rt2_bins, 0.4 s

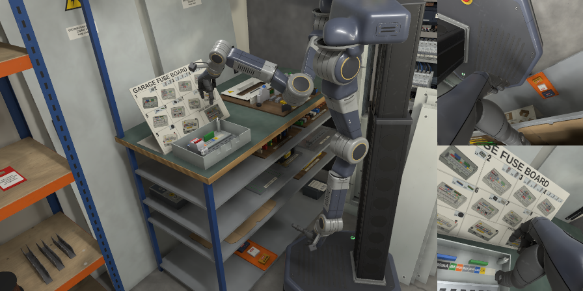R 554 -80 1057, 4 2 -100, 66 -75 1, 39, tips 15 10 125, 15 83 126, 6 44 74, -10 40 66, -21 39 60. L 171 93 512, 72 -58 -38, 49 6 87, 96, tips 15 12 123, 21 -106 124, 4 -106 125, -13 -107 122, -28 -104 102. Base. Camera 162 1231 1616, 23 -84 -50, -97 -21 -10

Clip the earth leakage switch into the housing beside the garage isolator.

0 101 92 126 129 127 72 152 128 128 128 128 128 128 128 128 128 128 128 128 128 128 128 128 128 128 128 128 128 0 128 128 128 128 128 128 128 128 128 128 128 128 128 128 128 128 128 128
